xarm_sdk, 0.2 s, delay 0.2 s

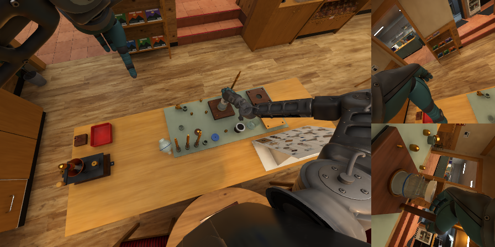R 494 -539 129, 56 -72 -41, 79 61 0, 31, tips 15 24 124, 24 70 125, 6 70 125, -10 40 66. L 531 -39 564, 0 0 -100, -100 0 0, 96, tips 15 12 123, 21 -106 124, 4 -106 125, -13 -107 122. Head -31 67. Camera 210 -30 792, 33 -20 -92, -52 -86 0
right.set_servo_cartesian([494.2, -539.2, 129.0, -179.6, 65.5, 128.2])
right.set_gripper_position(271)
right.move_thumb(15.4, 24.0, 124.2)
right.move_index(23.9, 69.6, 125.0)
right.move_middle(6.4, 69.7, 124.9)
right.move_ring(-9.9, 40.4, 65.6)
left.set_servo_cartesian([531.2, -38.6, 563.7, 180.0, 0.0, -89.9])
left.set_gripper_position(850)
left.move_thumb(15.1, 12.0, 123.1)
left.move_index(21.1, -105.7, 124.2)
left.move_middle(4.0, -106.2, 125.3)
left.move_ring(-12.5, -106.9, 121.6)
head.move(-31.0, 67.1)

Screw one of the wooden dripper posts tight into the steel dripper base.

right.set_servo_cartesian([495.0, -539.8, 129.0, -179.6, 65.5, 128.1])
right.set_gripper_position(162)
right.move_thumb(15.5, 30.8, 124.2)
right.move_index(23.9, 62.7, 125.1)
right.move_middle(6.4, 62.7, 124.9)
right.move_ring(-9.9, 40.4, 65.7)
